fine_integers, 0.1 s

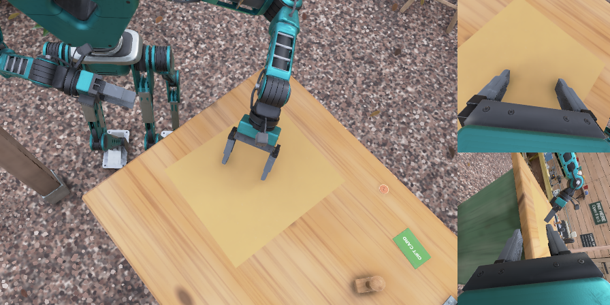R 254 117 962, 19 95 -25, 26 20 95, 50. L 418 411 933, 55 -23 -80, -39 -92 0, 94. Camera 742 312 1823, -37 6 -93, 1 100 6
25450,11661,96232,-5051,-24197,-19135,4955,41778,41121,93303,28094,-5744,9355,9400

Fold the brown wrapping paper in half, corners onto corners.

25140,11932,95723,-4836,-24284,-19333,4955,41754,41100,93364,28074,-5724,9413,9400
